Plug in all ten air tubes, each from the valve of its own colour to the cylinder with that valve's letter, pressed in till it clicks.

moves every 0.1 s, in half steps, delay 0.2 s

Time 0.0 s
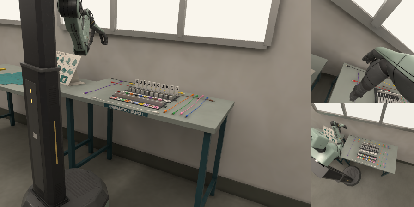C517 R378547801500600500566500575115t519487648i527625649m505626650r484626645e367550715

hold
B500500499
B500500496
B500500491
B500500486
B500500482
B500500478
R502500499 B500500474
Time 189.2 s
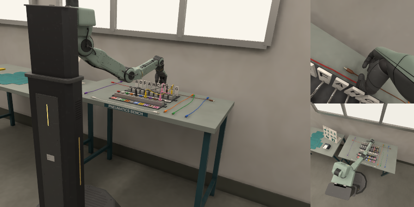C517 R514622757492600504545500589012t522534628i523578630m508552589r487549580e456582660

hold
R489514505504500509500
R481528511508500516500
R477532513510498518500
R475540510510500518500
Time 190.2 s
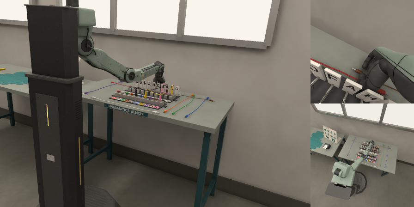C517 R507632760478597509544502590003t523541626i524574629m508552586r487549576e457582659

Rt501512495i502488495m500500496r500500497
Rm500500496r500500497
R499504498t502514493i503486493m500500496r500501497
R499500498i503485493m500500496r500501497
R499492498r500501497
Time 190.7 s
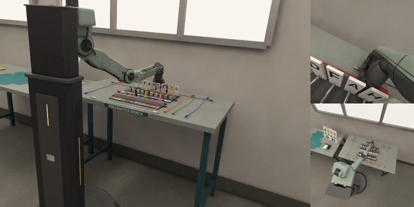C517 R507633760478597510544501590000t523544627i524571629m508552581r487549572e456583659

R499480498t502515492i502484491m500501497r500501497
R500466500
R503454505502498496500
R510448510503496493500
R512440514503492486500
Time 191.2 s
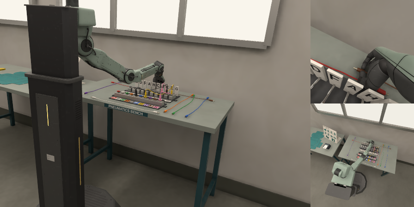C517 R508628760478597511544500590000t523544627i525570630m508553576r487551568e457582659

R511432512504486478500
R506424505506482469500
R505418497509478463500
R504414492509474460500
R505412489508474458500
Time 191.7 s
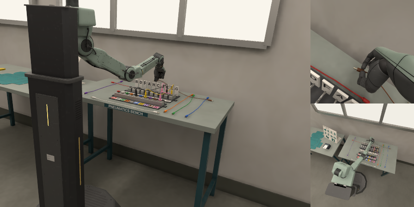C517 R511609763498599514532488594000t523544627i525570630m508553576r487551568e456582660

R504406488508476458500
R502402484508478458500
R505398482509478460500
R506394481509478460500
R510390479508478458500
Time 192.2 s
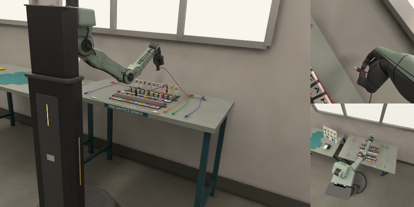C517 R514582760533591526501473596000t523544627i525570630m508553576r487551568e455584659

R509392477510478457500
R510392476510478457500
R512392475510480457500
R513392472510480457500
R514396471510480457500t503516492i502483491m500501500r500501499
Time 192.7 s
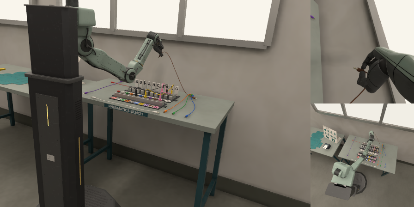C517 R518547754561565545465471589000t523544627i525570630m508553576r487551568e460580658

R513400472510482457500
R514408474509482460500
R512414475509484463500
R513422477508486466500
R513430479507488471500
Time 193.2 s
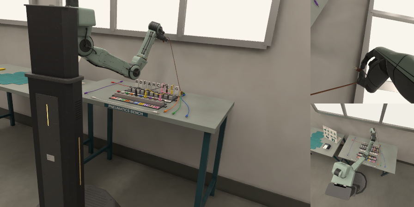C517 R522519747572533561441483579000t523544628i529569631m508554576r487552567e468573656

R514438481505492479500
R512444485504494488500
R511452488501496494500t503517490i499484489
R509458489
R506468491
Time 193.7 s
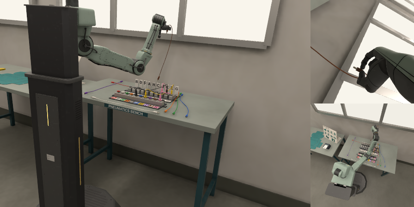C517 R525501742571518568432491573000t523544628i528569631m508554576r487552567e474564654

R504482495
hold
hold
hold
hold
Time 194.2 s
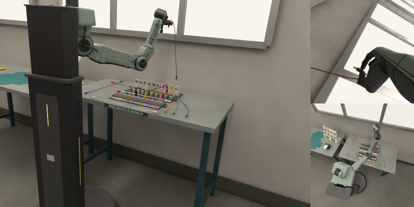C517 R526497741571518568432491573000t522544628i527569631m508554576r487552567e476560654

B495500500
B484500500
B471500500
R495492489502500499500 B460500500
B453500500
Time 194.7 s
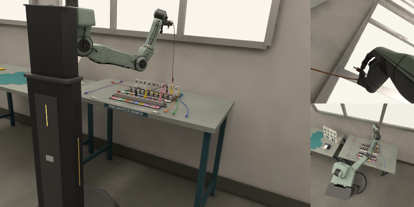C517 R525498736571518568432491573000t522544628i527569631m508554576r487552567e474560647

B450500500
B452500500
Rt505517490 B458500500
B468500500
B480500500
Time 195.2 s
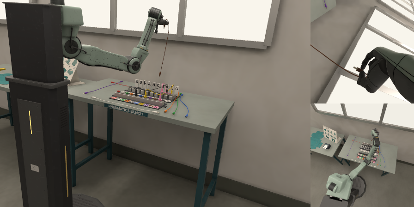C517 R516496712571517568432491573000t522544628i527569631m508554576r487552567e465560623

hold
hold
hold
hold
hold
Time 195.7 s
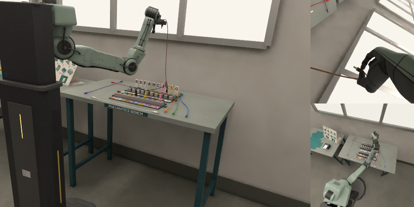C517 R513497706571518568432491573000t523544629i527569631m508554576r487552567e463560618

hold
hold
hold
hold
Rt506518490
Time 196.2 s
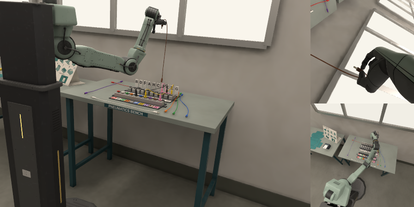C517 R513497706571518568432491573000t523544629i527569631m508554576r487552567e463560618

hold
hold
R498500489
R495500475500498500500t502518488i501485491
R494500463
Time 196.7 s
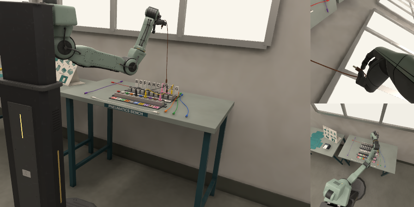C517 R513497705571518568432491573000t527543630i527568629m508554576r487552567e463560618

R494500458502498499500t502520487i501488494
R492500452502496499500
R493502447
R490502439501496502500
R488500433503496501500
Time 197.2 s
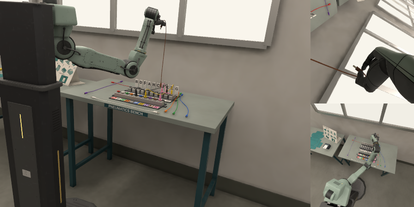C517 R511497692570516570431491571000t528543630i525567628m508554576r487552567e466565611

R489502423502496499500i502489495
R487502417502496499500
R485500411
R484502405500498500500t500520486i502489495
R484502398500496500500
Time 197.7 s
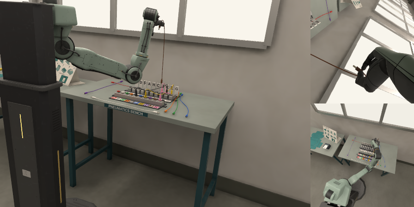C517 R508497673568514572428490569000t528543630i525568628m508554576r487552567e472570598

R484502390502498499500
R482500384
R480502378499498498500
R479502376
R480502374499500498500
